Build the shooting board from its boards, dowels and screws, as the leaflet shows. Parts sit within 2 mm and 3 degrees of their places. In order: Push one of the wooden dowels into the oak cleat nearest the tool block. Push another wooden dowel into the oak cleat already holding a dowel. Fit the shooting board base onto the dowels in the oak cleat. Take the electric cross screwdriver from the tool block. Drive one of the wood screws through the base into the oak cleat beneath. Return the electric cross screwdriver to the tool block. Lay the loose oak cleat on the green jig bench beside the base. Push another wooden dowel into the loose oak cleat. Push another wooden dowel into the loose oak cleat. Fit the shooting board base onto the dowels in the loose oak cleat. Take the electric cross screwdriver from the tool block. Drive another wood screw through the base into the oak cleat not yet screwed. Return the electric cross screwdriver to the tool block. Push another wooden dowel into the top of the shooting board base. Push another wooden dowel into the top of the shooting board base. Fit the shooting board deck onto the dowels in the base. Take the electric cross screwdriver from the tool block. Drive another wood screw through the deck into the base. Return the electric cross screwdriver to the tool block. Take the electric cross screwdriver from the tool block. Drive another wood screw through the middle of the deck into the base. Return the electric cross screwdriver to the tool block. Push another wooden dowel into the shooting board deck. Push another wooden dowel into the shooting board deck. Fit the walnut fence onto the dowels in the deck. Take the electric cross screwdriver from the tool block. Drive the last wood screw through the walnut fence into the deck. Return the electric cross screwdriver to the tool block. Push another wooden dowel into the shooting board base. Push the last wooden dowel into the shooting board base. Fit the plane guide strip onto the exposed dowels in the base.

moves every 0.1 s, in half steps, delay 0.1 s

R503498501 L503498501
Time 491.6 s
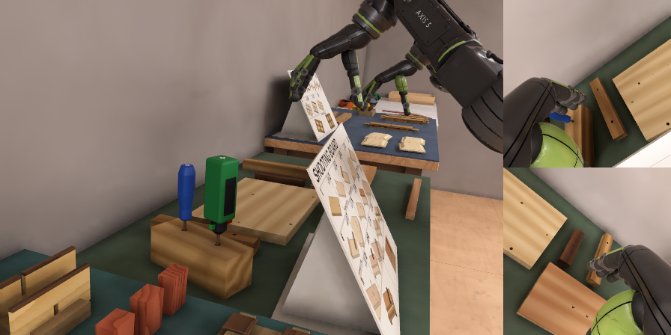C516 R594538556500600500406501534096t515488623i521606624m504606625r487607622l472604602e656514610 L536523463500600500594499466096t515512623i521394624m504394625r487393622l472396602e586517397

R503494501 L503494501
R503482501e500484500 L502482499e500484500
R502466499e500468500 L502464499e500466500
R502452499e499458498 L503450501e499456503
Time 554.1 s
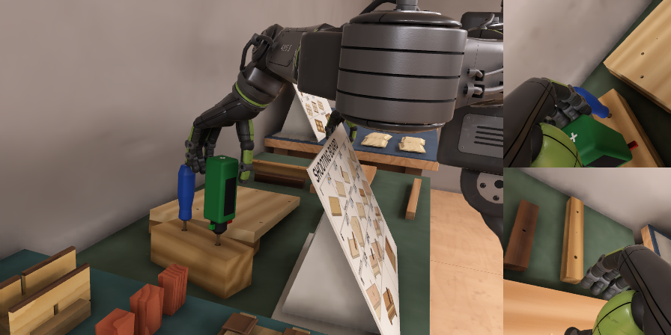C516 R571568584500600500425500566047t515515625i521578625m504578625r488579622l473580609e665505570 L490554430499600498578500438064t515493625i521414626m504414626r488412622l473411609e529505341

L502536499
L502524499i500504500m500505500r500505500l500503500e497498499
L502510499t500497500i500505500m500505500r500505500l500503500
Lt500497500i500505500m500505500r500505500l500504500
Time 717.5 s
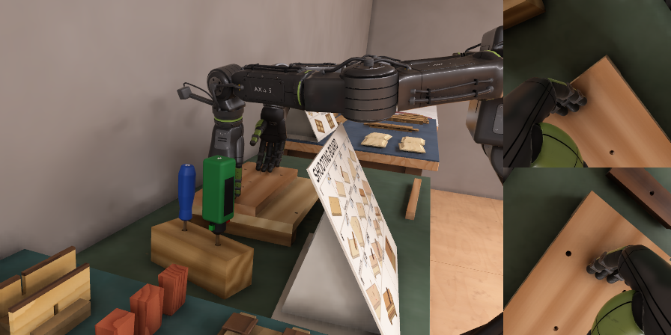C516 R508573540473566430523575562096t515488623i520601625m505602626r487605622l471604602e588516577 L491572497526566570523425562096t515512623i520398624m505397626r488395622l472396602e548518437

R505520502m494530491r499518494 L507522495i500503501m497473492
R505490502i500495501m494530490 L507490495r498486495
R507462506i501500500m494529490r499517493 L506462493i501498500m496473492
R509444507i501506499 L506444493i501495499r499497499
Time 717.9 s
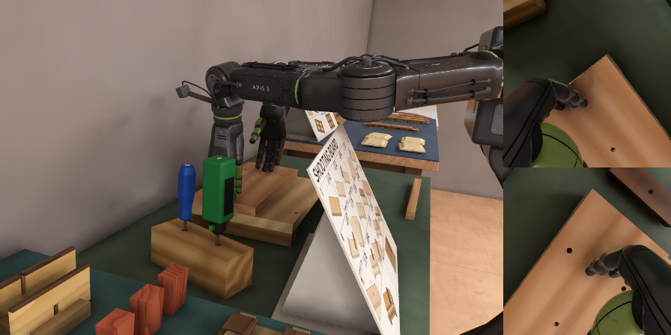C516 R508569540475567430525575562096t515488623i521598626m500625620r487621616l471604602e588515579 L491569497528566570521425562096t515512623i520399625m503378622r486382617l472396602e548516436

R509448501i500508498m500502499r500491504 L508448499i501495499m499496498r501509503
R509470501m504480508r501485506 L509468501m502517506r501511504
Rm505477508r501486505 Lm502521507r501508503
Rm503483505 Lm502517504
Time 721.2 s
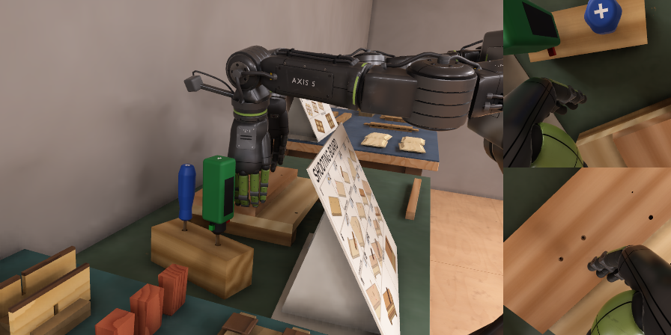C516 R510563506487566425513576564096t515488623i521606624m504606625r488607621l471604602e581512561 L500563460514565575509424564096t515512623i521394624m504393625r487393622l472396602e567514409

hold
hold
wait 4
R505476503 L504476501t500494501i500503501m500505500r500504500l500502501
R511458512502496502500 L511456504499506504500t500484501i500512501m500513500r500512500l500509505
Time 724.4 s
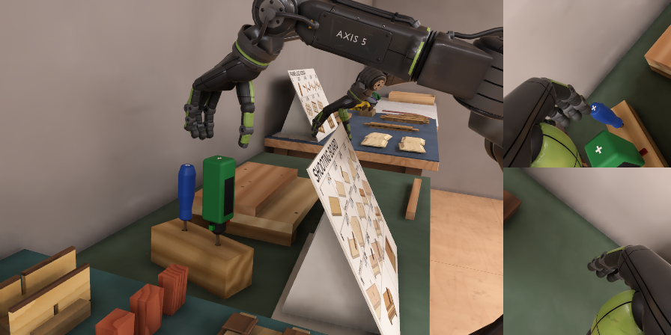C516 R570569612500600500408500539096t515488623i521606624m504606625r488607621l471604602e664505630 L490538430500600500578500438065t515493625i521413626m504413625r487413622l472411609e578506391

hold
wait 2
R501498496 L502498498
R499498496 L501496496
hold
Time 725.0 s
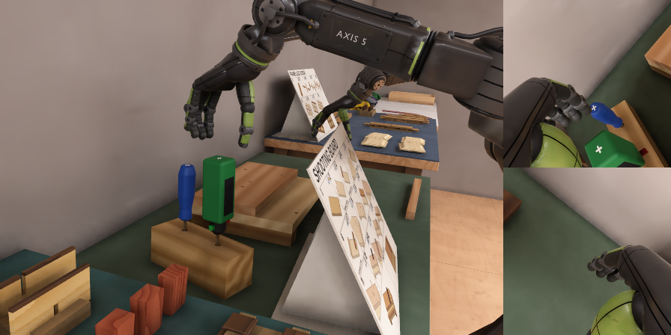C516 R570569612500600500408500539096t515488623i521606624m504606625r488607621l471604602e664505630 L490538429500600500578500438065t515493625i521413626m504413625r487413622l472411609e578506391

hold
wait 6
L502510498500494500500
L502522498500490500500
L501540496500486498500
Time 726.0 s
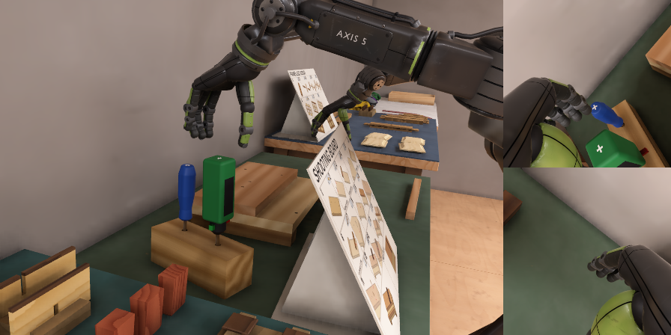C516 R570569612500600500408500539096t515488623i521606624m504606625r488607621l471604602e664505630 L490540429500600500580500440065t515493625i521413626m504413625r487413622l472411609e578507391

L502554498502484498500
L502562500
L502562500
L502554500500500500500
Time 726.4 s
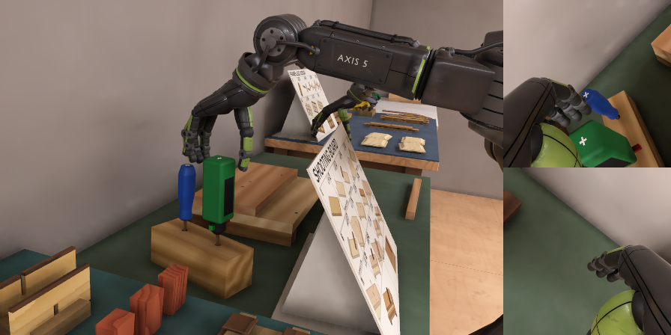C516 R570569612500600500408500539096t515488623i521606624m504606625r488607621l471604602e664505630 L490550429501600500585499447065t515493625i521413626m504413625r487413622l472411609e580511390

L502548500t500496500i500504500m500505500r500505500l500503500
L502534500
L502522500t500496500i500504500m500505500r500505500l500503500
L502510500t500496500i500504500m500505500r500505500l500503500
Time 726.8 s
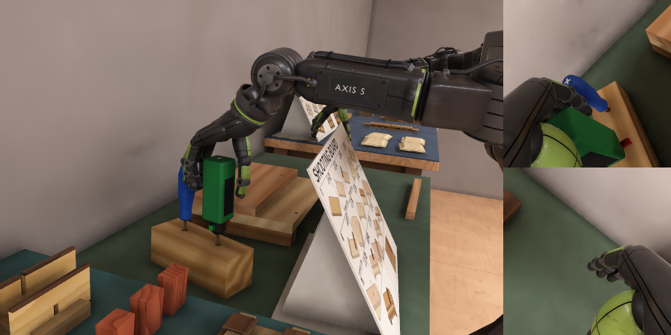C516 R570569612500600500408500539096t515488623i521606624m504606625r488607621l471604602e664505630 L490560429502600500585499447059t515490625i521416626m504417625r487416622l473414610e580515390

Lt500496500i500505500m500505500r500505500l500504500
Lt500496500i500505500m500505500r500505500
Lt500496500i500505500m500505500r500505500l500503500
Lt500496500i500506500m500505500r500505500l500503500
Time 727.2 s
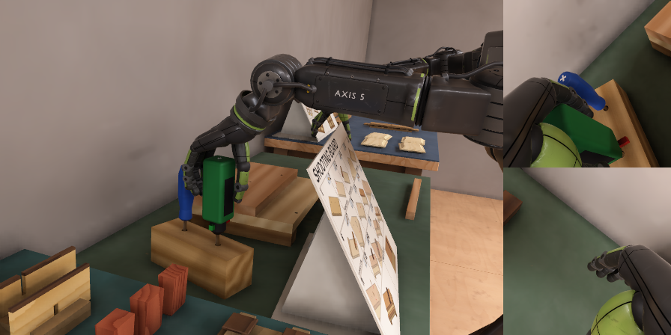C516 R570569612500600500408500539096t515488623i521606624m504606625r488607621l471604602e664505630 L490562429502600500585499447047t515485625i521422626m504423625r487423622l473419610e580515390

Lt500496500i500506500m500505500r500505500l500503500
Lt500496500i500506500m500505500r500505500l500503500
Lt500501500i500506500m500501500r500505500l500503500
Lt501489498i500505499m500502499r500505500l500510500
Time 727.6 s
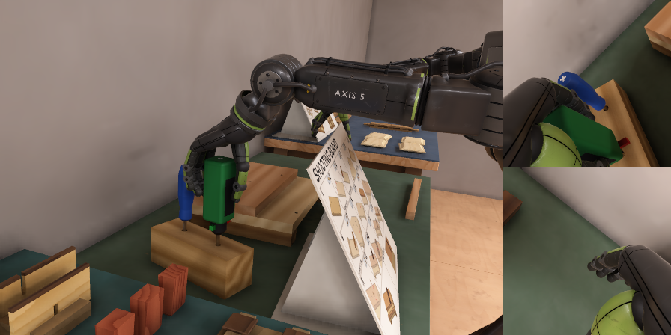C516 R570569612500600500408500539096t515488623i521606624m504606625r488607621l471604602e663505630 L490562429502600500585499447040t515483625i521428626m504428626r487428622l473422610e580515390

Lt503468491i500514496m500507497
Lt505452481i499522492m500512496r501506498
Lt505450477i499526490m500514495r501508498
Lt504451477i499529489m500516494l500502500
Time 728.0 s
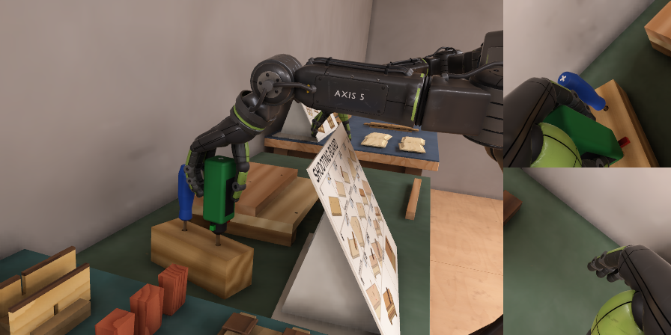C516 R570569612500600500408500539096t515488623i521606624m504606625r488607621l471604602e663505630 L490562429502600500585499447036t516480624i520429626m504429625r487430622l473432610e580515390

Li500530489r501508498
hold
L502492500
L502474500
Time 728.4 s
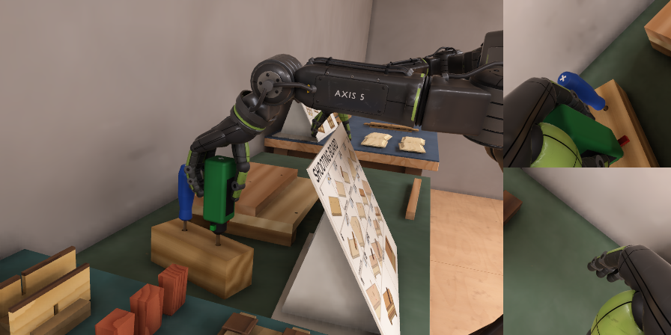C516 R570569612500600500408500539096t515488623i521606624m504606625r488607621l471604602e664505630 L490562429502600500585499447035t517479624i521429626m504429625r487431622l472433610e580515390

L502448500
L502410500e492464502
L510394508e494460501
L529422543e498470498
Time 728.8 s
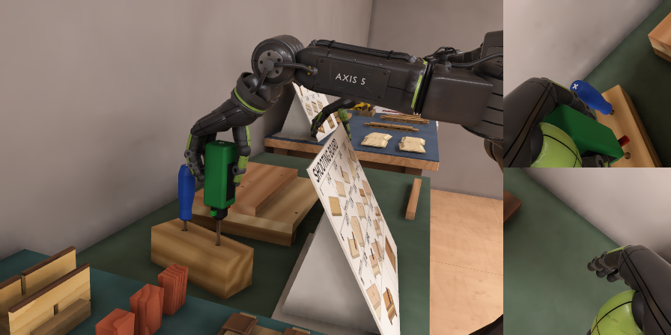C516 R570569612500600500408500539096t515488623i521606624m504606625r488607621l471604602e664505630 L490552429502600500585499447035t517479624i521429626m504429625r487431622l472433610e580512390

L550466578t502452477m501516495
L561492596500502500500
L564500600
L567502603500502500500
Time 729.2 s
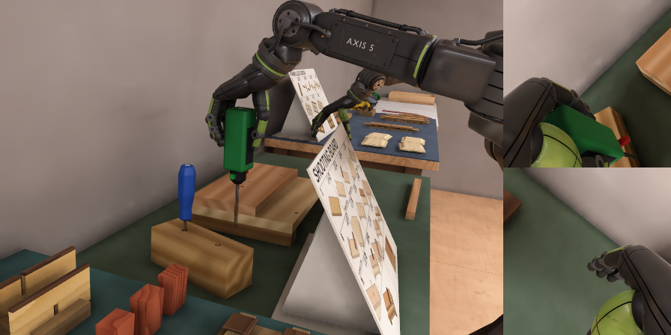C516 R570569612500600500408500539096t515488623i521606624m504606625r488607621l471604602e664505630 L499542443501600500584499446035t517479624i521429626m504429625r487431622l472433610e580508389

L567500603500502500500
L565498602500502500500e478500525
L565500604e472496534
L565500602500502500500t501452477e469496539
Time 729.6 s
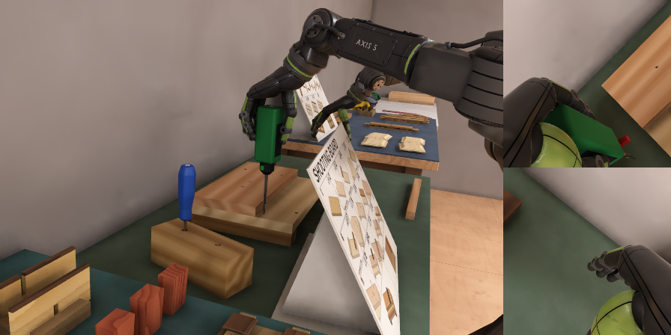C516 R570569612500600500408500539096t515488623i521606624m504606625r488607621l471604602e663505630 L512543465501600500584499445035t517479624i521429626m504429625r487431622l472433610e578509392

L567500601
L566500597500502500500
L569496595502504500500
L580498588
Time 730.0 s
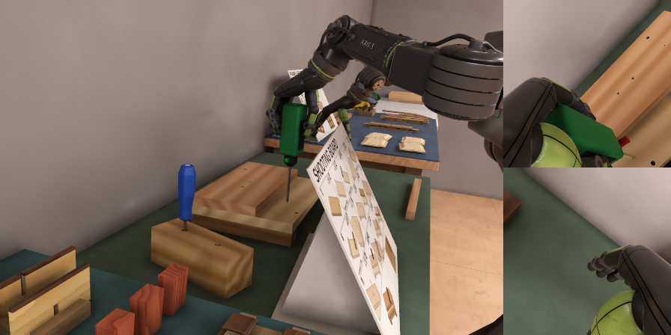C516 R570569612500600500408500539096t515488623i521606624m504606625r488607621l471604602e664506630 L525544487500600500583500444035t516479624i521429626m504429626r487430622l472433610e570509402

L590500576
L595500571500502500500
L593500570e473496572
L584498565t502452478r501509497e476494574
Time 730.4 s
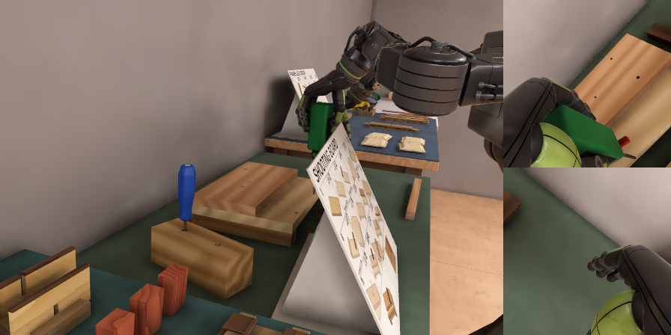C516 R570569612500600500408500539096t515488623i521606624m504606625r488607621l471604602e664505630 L544545506500600500582500443035t516479624i521429626m504429626r487430622l472433610e564510415

L574500557e481498571
L550508535e489504549
R501496496 L525514515500502500500e497508525
L511510502e498504511
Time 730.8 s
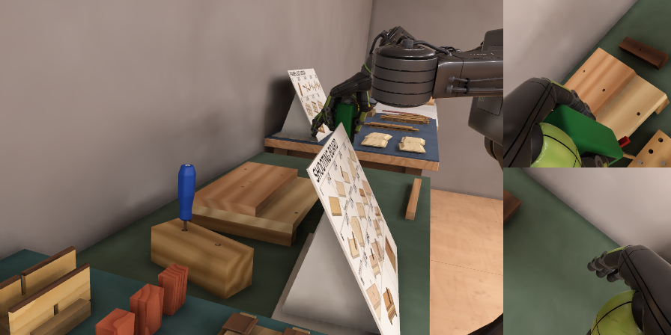C516 R570569612500600500408500539096t515488623i521606624m504606625r488607621l471604602e663505630 L559547519500600500582500443035t515479624i521429626m504429626r487430622l472433610e560510430

Re498502502
hold
hold
L502500498
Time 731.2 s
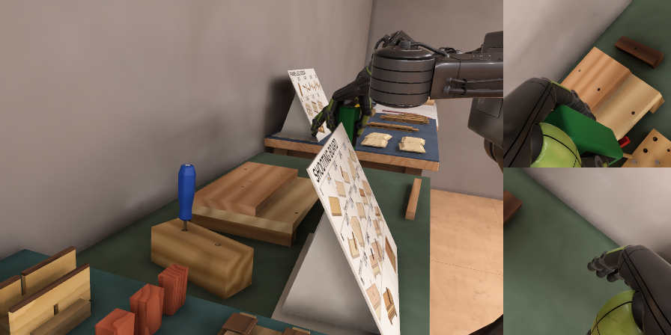C516 R570568612500600500408500539096t515488623i521606624m504606625r488607621l471604602e663505630 L560547519500600500582500442035t515479624i521429626m504429626r487430622l472433610e560509430

hold
hold
L501496496
hold
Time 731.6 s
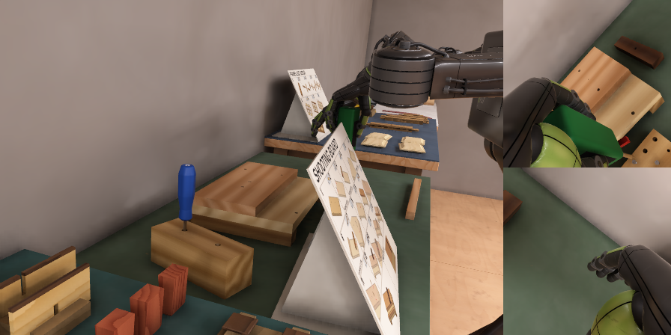C516 R570569612500600500408500539096t515488623i521606624m504606625r488607621l471604602e663505630 L560548519500600500582500442035t515479624i521429626m504429626r487430622l472433610e560510430

hold
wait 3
L498502492
L495510487
L498512488
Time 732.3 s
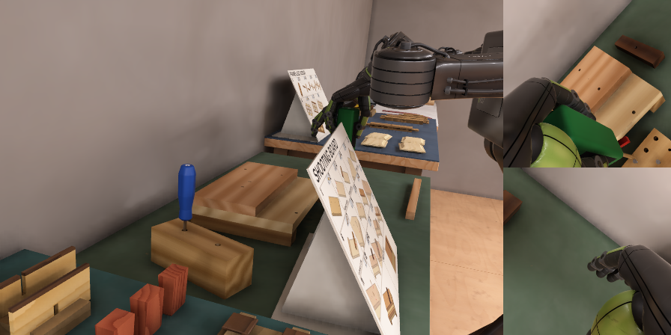C516 R570569612500600500408500539096t515488623i521606624m504606625r488607621l471604602e663505630 L559549518500600500582500442035t515479624i521429626m504429626r487430622l472433610e560511428

L499510494500498502500
L501510496
L504508497
L502504498
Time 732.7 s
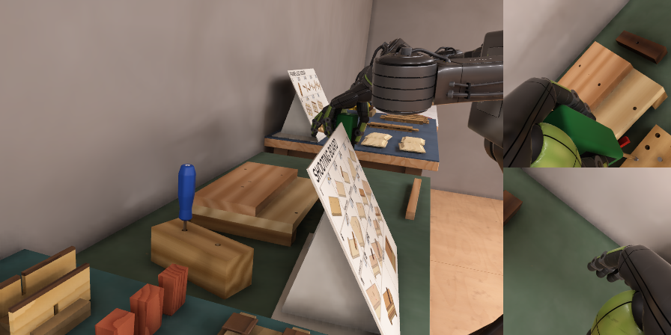C516 R570569612500600500408500539096t515488623i521606624m504606625r488607621l471604602e663505630 L559552517500600500582500443035t515479624i521429626m504429626r487430622l472433610e561512428

L502502498
L499504496
L497504496
L497506496
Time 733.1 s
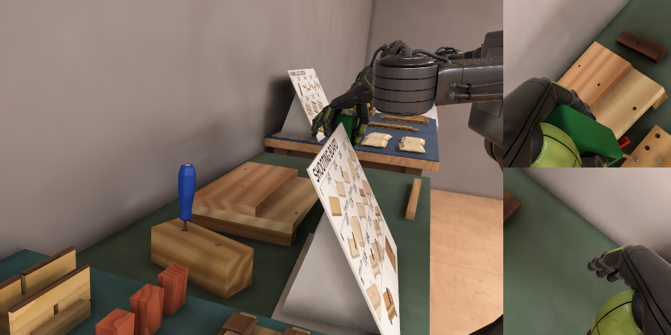C516 R570569612500600500408500539096t515488623i521606624m504606625r488607621l471604602e663505630 L558552517499600500582501443035t515479624i521429626m504429626r487430622l472433610e561513428

L497506496
L501508496
L504506497500500500500
hold
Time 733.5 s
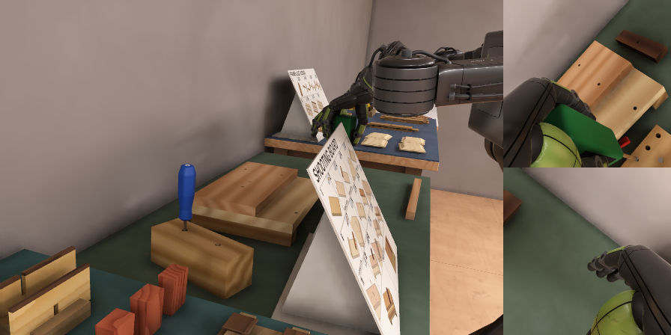C516 R570569612500600500408500539096t515488623i521606624m504606625r488607621l471604602e663505630 L558553517500600500582500443035t515479624i521429626m504429626r487430622l472433610e561513428

hold
L504496497
L504486497
L502470498
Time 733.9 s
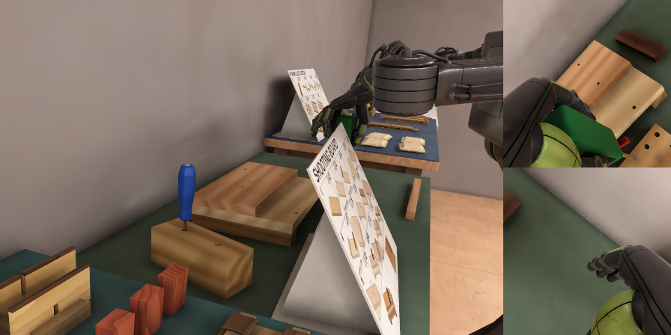C516 R570569612500600500408500539096t515488623i521606624m504606625r488607621l471604602e663505630 L559553517500600499582499443035t515479624i521429626m504429626r487430622l472433610e561513428

L502456498
L504450497
L504452497
L502458498
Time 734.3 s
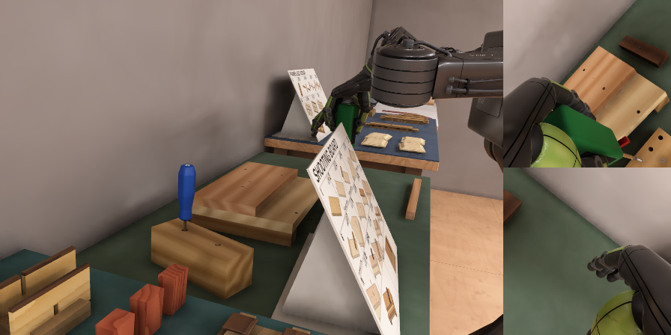C516 R570569612500600500408500539096t515488623i521606624m504606625r488607621l471604602e663505630 L559543517500600500582500443035t515479624i521429626m504429626r487430622l472433610e560508429

L500466498
L499478496
hold
L504496497
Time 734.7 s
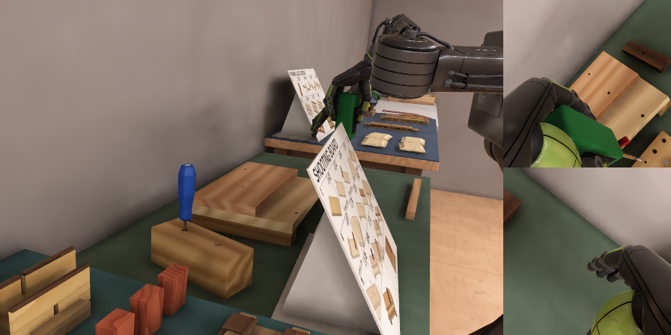C516 R570569612500600500408500539096t515488623i521606624m504606625r488607621l471604602e663505630 L558539517500600500582500443035t515479624i521429626m504429626r487430622l472433610e560506429

hold
hold
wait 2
Lt501452478m500517494r502509497
hold
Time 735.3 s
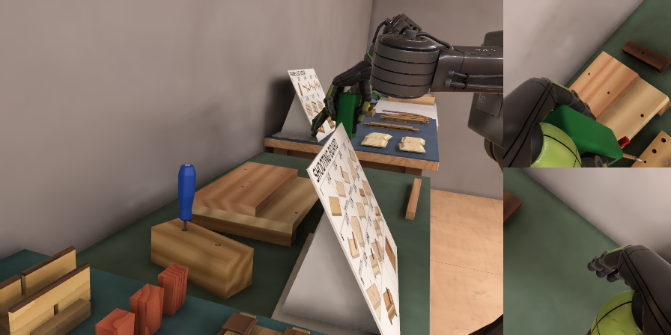C516 R570569612500600500408500539096t515488623i521606624m504606625r488607621l471604602e663505630 L559539517500600500582500443035t515479624i521429626m504429626r487430622l472433610e560506429

hold
hold
L489484496
L473470495
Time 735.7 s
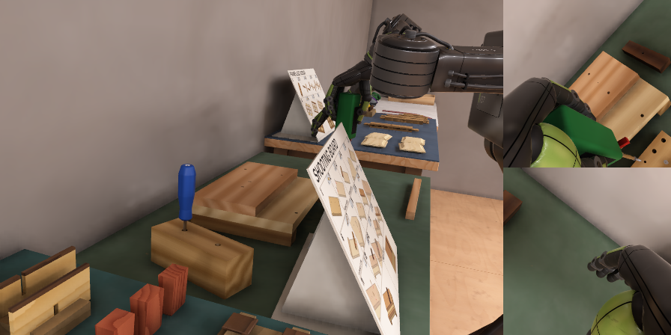C516 R570569612500600500408500539096t515488623i521606624m504606625r488607621l471604602e663505630 L559539517500600500582500443035t514479624i521429626m504429626r488429622l472433610e560506429

L442456495498498500500
L415450494498496500500
L403448492500496500500
L401450493500496502500e500474502
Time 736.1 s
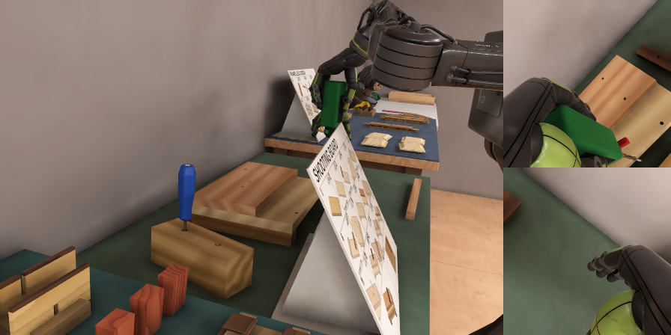C516 R570569612500600500408500539096t515488623i521606624m504606625r488607621l471604602e663505630 L544530516501600499583499444035t514479624i521430626m504429626r488429622l472433610e560501428

L399464493500496502500e500478508
L395480492500496502500
L393500492500496502500
L395512492500496502500t504452478r501509497
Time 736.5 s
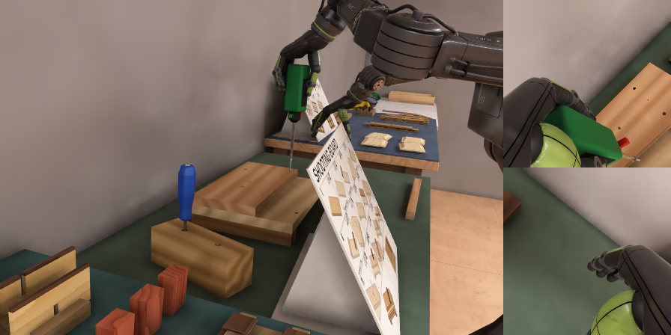C516 R570569612500600500408500539096t515488623i521606624m504606625r488607621l471604602e663505630 L524525515501600499584499446035t514480624i521430626m504429626r488429622l472433610e560498430

L403518492500496502500
L415516492500496502500
L446518496
L477522498
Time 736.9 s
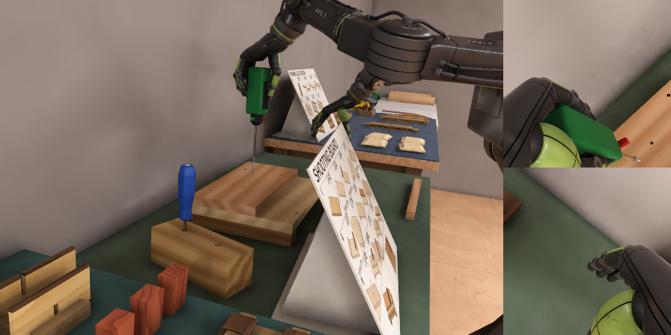C516 R570569612500600500408500539096t515488623i521606624m504606625r488607621l471604602e664505630 L503528513501600499586498448035t514479624i521430626m504429626r488429622l472433610e559500436

L495514497
hold
L504496497
hold
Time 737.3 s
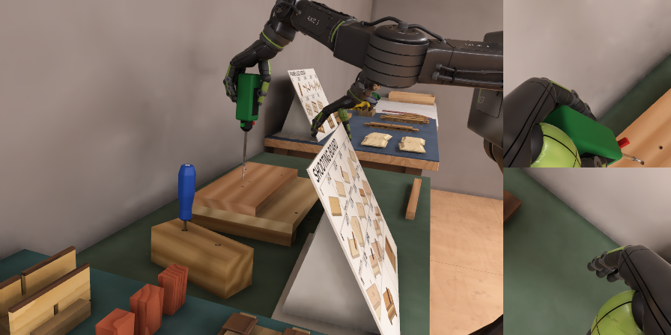C516 R570569612500600500408500539096t515488623i521606624m504606625r488607621l471604602e664505630 L499532513500600499586499449035t514479624i521430626m504429626r488429622l472433610e559502437

hold
hold
hold
hold
Lt505452478m501517493
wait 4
